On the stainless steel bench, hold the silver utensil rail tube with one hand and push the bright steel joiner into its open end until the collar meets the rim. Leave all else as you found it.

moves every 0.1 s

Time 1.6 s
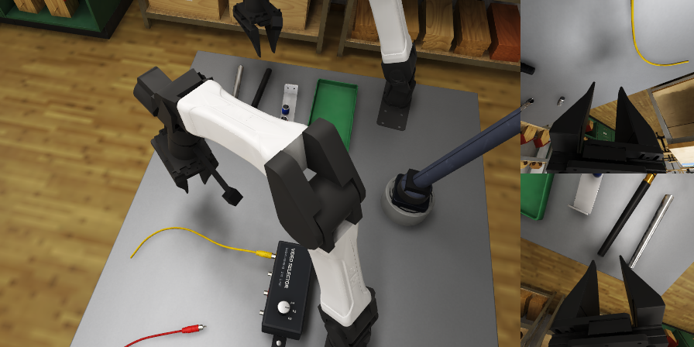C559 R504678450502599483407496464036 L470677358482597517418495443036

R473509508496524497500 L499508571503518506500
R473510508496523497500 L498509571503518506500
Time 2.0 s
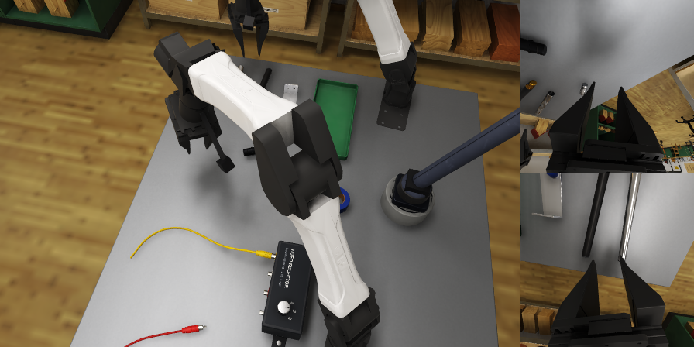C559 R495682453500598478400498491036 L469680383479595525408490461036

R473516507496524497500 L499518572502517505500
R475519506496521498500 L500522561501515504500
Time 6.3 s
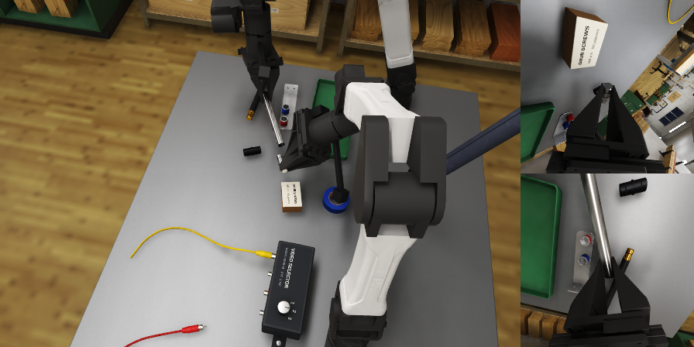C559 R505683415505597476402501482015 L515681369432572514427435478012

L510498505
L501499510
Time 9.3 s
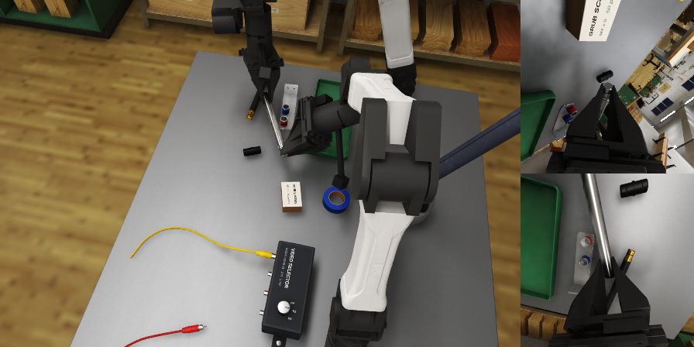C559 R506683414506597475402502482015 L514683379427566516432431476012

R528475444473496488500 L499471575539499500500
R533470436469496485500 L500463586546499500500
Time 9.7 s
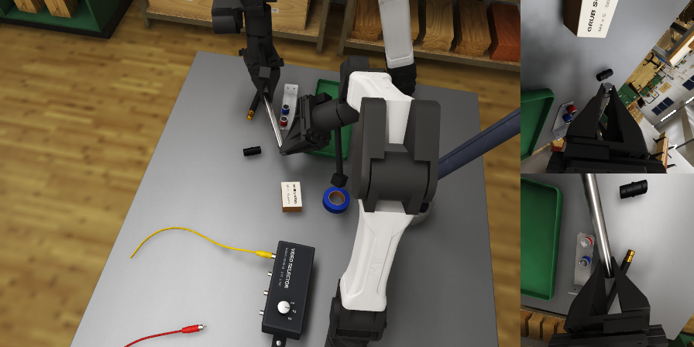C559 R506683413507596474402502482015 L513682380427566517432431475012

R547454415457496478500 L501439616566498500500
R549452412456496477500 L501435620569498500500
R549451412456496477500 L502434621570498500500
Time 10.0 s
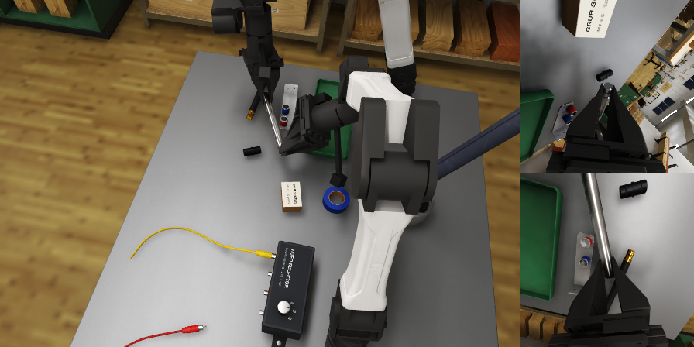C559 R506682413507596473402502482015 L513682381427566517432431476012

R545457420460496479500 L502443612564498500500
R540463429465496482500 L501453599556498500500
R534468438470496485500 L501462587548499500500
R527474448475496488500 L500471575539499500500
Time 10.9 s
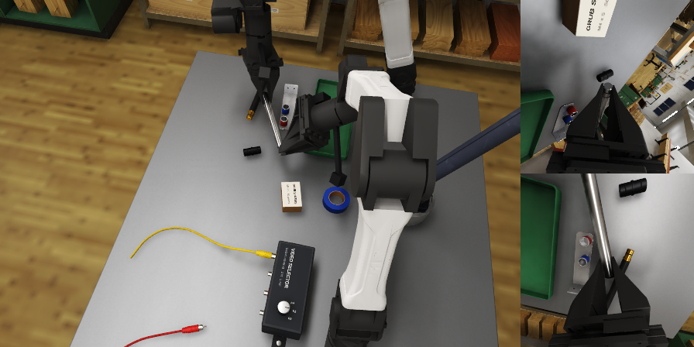C559 R505683415505597476402501482015 L513683380427567515431431478012

R494501511504501503500 L499502488493499500500
R497499506502501502500 L499501492495499500500
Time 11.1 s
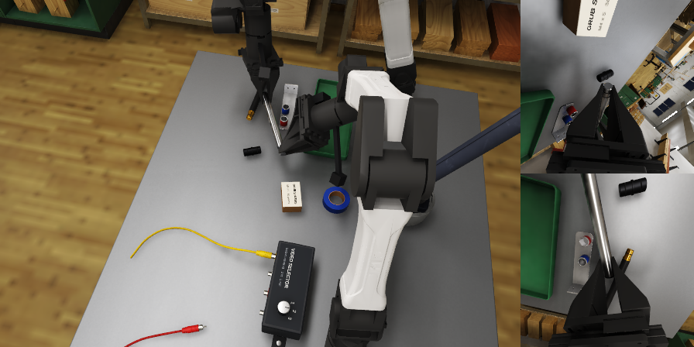C559 R505683416505597477401501483015 L513683380427567515431431478012

R501498498500499500500 L499500499500499500500
R501497496499499500500 L499499501
L499500500
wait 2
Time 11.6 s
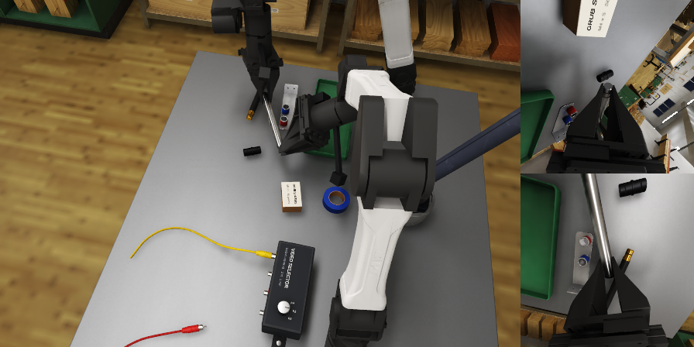C559 R505683415505597476402501482015 L513683380427567515431431478012

L499500500500500500524
hold
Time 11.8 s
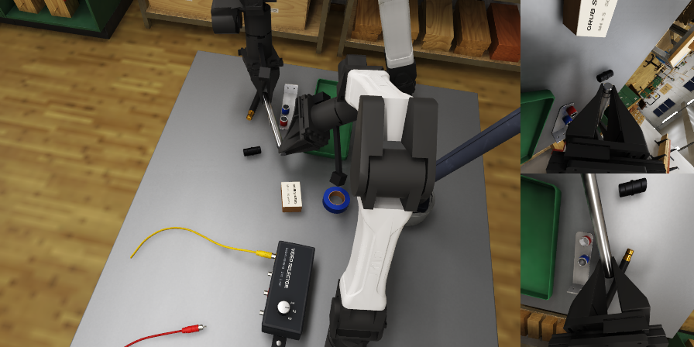C559 R505683415505597476402501482015 L513683380427567515431431478023

hold
hold
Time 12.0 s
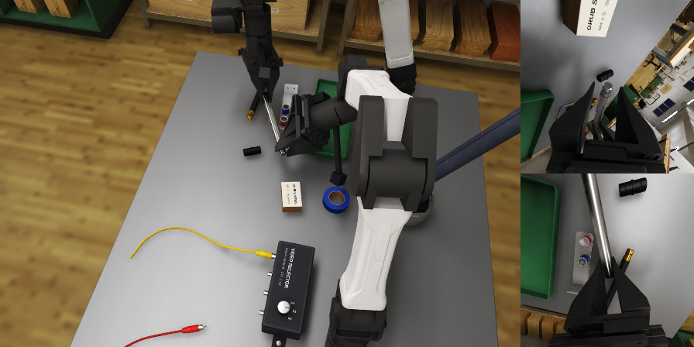C559 R505683415505597477402501482015 L513683380427567515431431478036

L500498494
R500497498499500500500 L503494483
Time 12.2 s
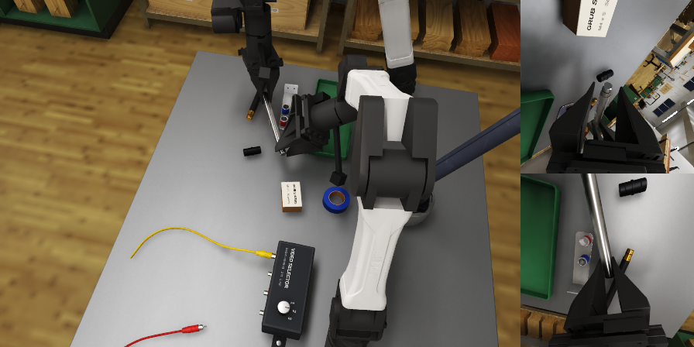C559 R505683415505597477402501482015 L513683380427567515431431478036

R498493503499501500500 L505490471
R495486510499503500500 L507486463
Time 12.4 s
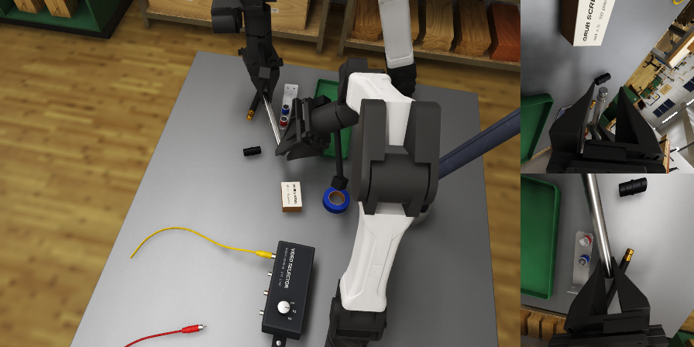C559 R505683416505597477402501483015 L514682377427567515431431478036

R488482521499506500500 L509485463
R481485534499510500500 L508486468
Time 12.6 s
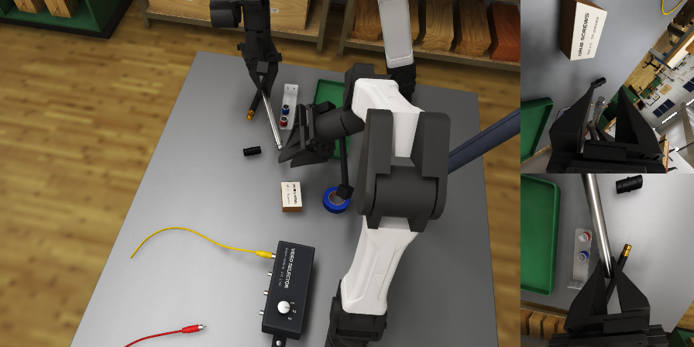C559 R503680418504597476401501485015 L516679370428567515431431478036

R476492542498512500500 L506490477
R475500545498513500500
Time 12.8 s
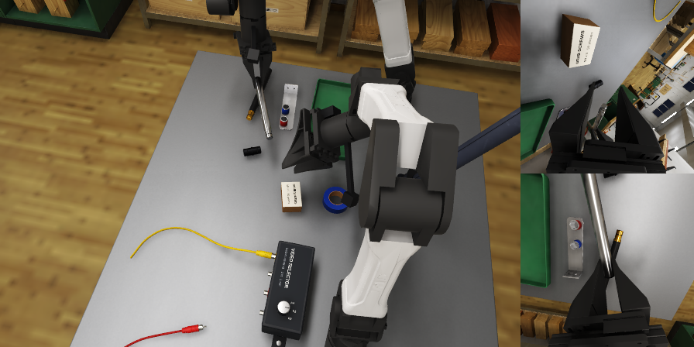C559 R499679426503597476400501492015 L517677365428567515431431478036

R476508546498514500500
R478516545498513500500
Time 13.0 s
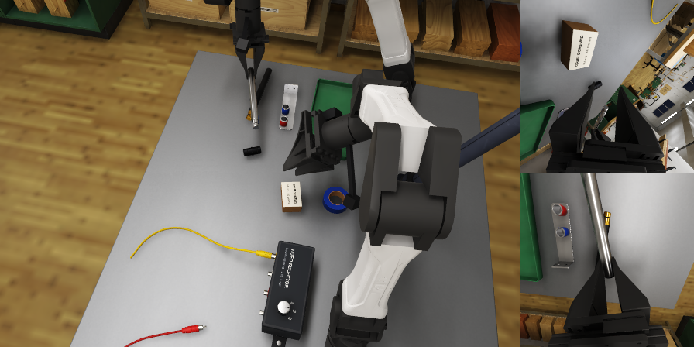C559 R496680432501597476400501498015 L517677364428567515431431478036

R480524542497512500500
R481532536497511500500
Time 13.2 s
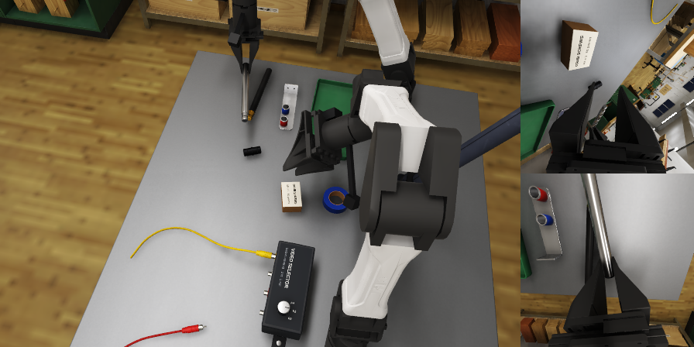C559 R492683440500597476400501506015 L517677364428567515431431478036

R485535527497508500500
R490532517498505500500
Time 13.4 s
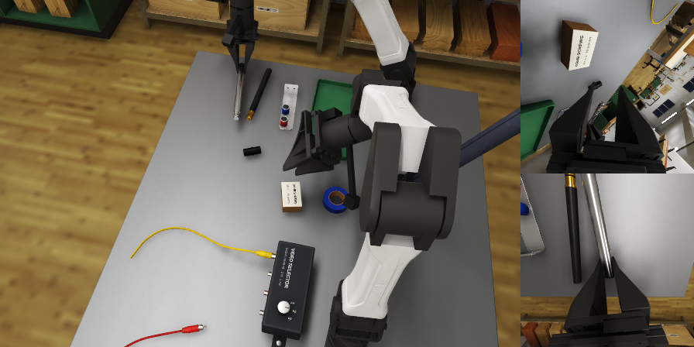C559 R489691447499597476401502512015 L517677364428567515431431478036

R493524508498503501500
R495517503
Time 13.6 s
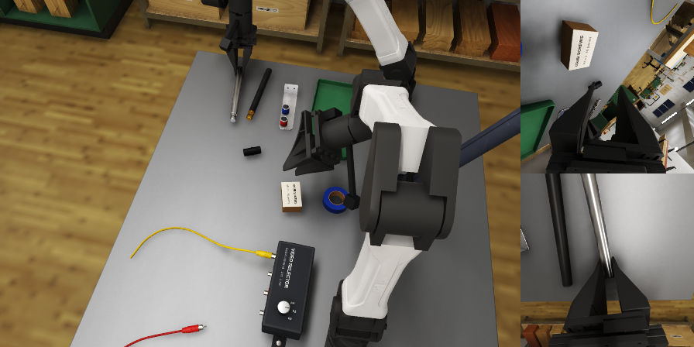C559 R487696450498597476401502514015 L517677364428567515431431478036

R498511499
R499506498
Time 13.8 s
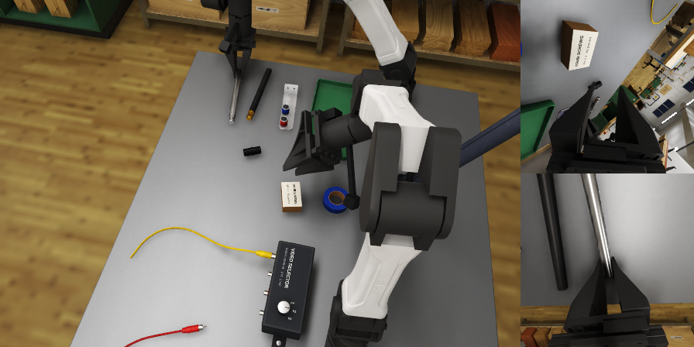C559 R487698450497597475401501515015 L517677364428567515431431478036

hold
hold
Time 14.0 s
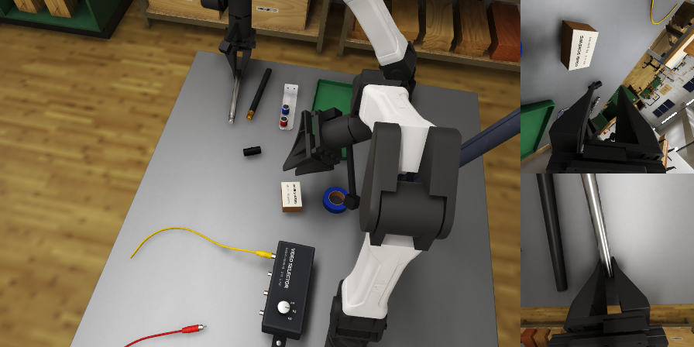C559 R487698449497597475401501515015 L517677364428567515431431478036

R500504500499501499521
hold
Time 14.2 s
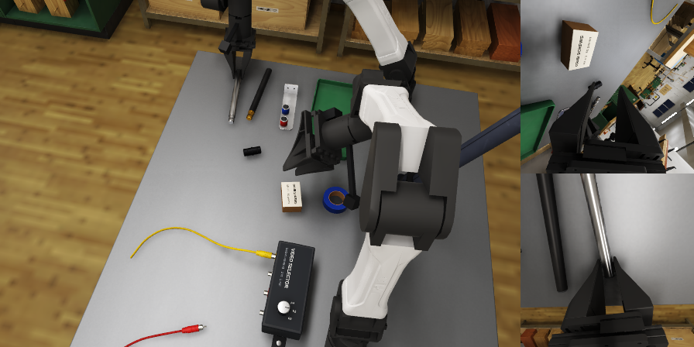C559 R487698449497597474401501515030 L517677364428567515431431478036

hold
hold
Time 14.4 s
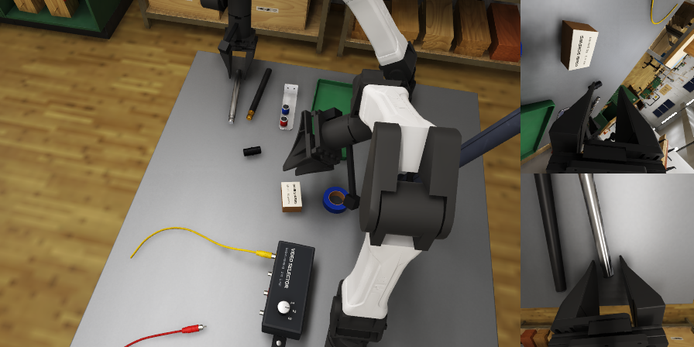C559 R486698449497597474401500515036 L517677364428567515431431478036

R501497500
R500484501500500500500
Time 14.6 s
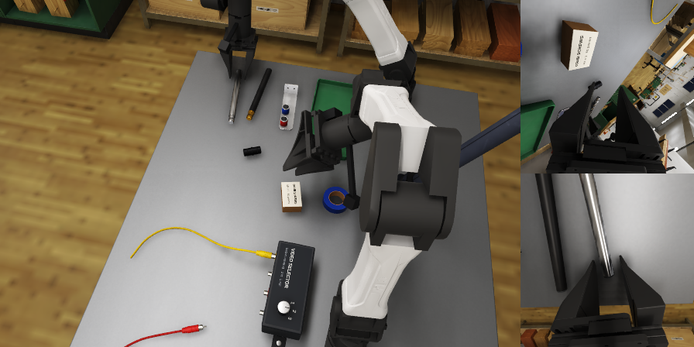C559 R487697449497597474401501515036 L517677364428567515431431478036

R499470501
R499459501
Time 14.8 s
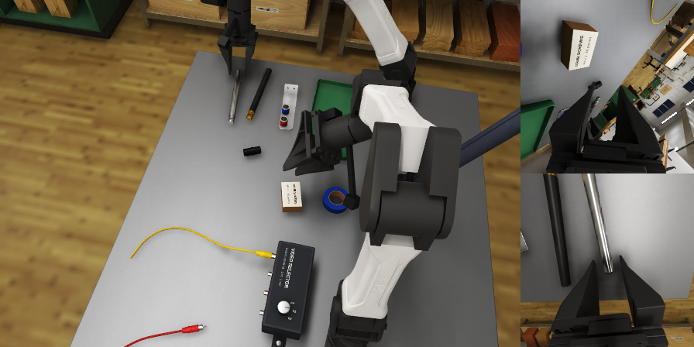C559 R487692449498597474401501515036 L517677364428567515431431478036

R499455501
R499460500
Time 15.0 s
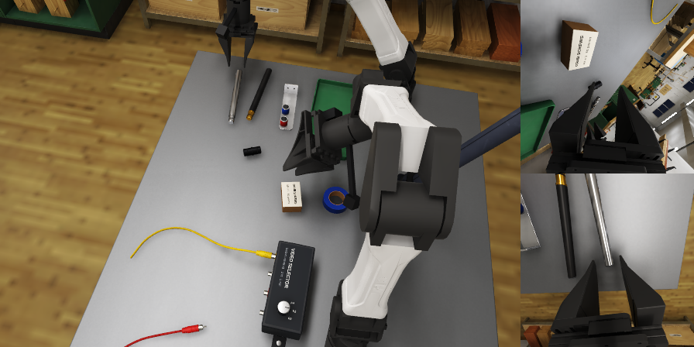C559 R486685449497597474401501515036 L517677364428567515431431478036

R499471500
R500484501
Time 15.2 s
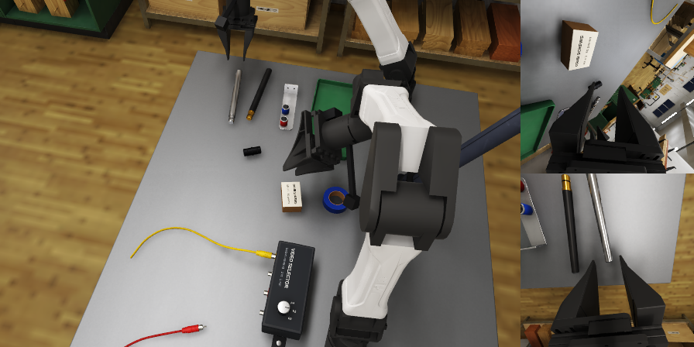C559 R486682449497597474401501515036 L517677364428567515431431478036

hold
hold
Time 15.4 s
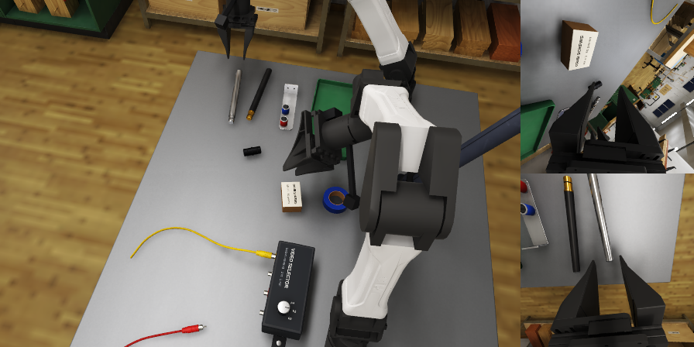C559 R486681449497597474401501515036 L517677364428567515431431478036

hold
hold
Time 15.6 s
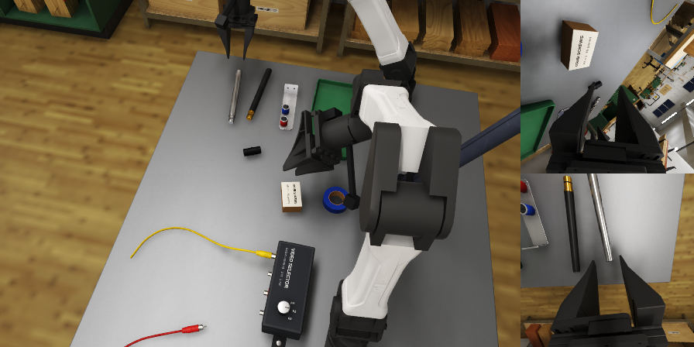C559 R486681449497597474401501515036 L517677364428567515431431478036

hold
hold
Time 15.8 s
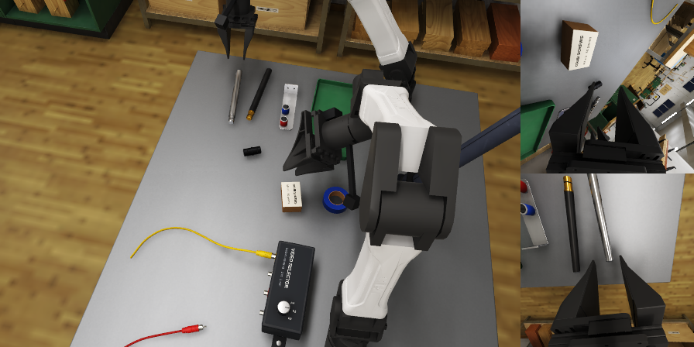C559 R486681449497597474401501515036 L517677364428567515431431478036

hold
hold
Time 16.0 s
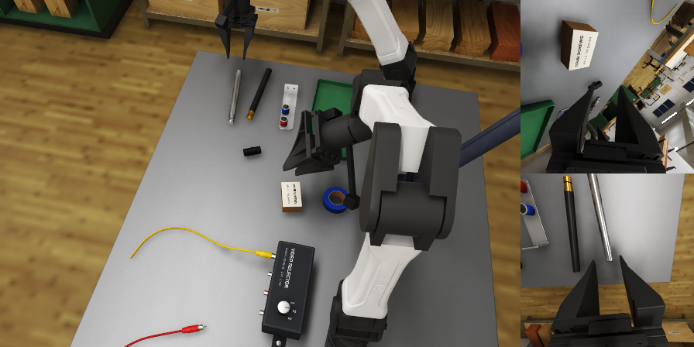C559 R486681449497597474401501515036 L517677364428567515431431478036

done
